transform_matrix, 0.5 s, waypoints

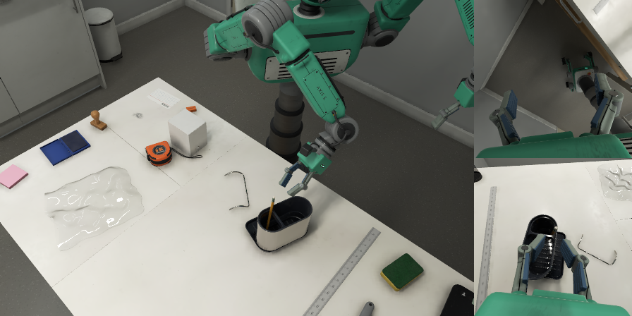R 549 -185 188, 30 -69 -66, -95 -30 -11, 29. L 503 305 306, 0 0 -100, 0 -100 0, 116. Base. Camera 1159 -462 1039, -65 14 -75, 19 98 1
right matrix: 0.115 -0.948 0.296 0.549 -0.658 -0.296 -0.692 -0.185 0.744 -0.115 -0.658 0.188; gripper: 0.029
left matrix: 1.000 0.000 -0.002 0.503 0.000 -1.000 -0.002 0.305 -0.002 0.002 -1.000 0.306; gripper: 0.116
base: 0.000 0.000 0.000

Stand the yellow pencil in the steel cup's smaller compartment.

right matrix: 0.113 -0.950 0.290 0.535 -0.658 -0.290 -0.695 -0.151 0.745 -0.113 -0.658 0.234; gripper: 0.091
left matrix: 1.000 0.000 -0.001 0.503 0.000 -1.000 -0.001 0.305 -0.001 0.001 -1.000 0.306
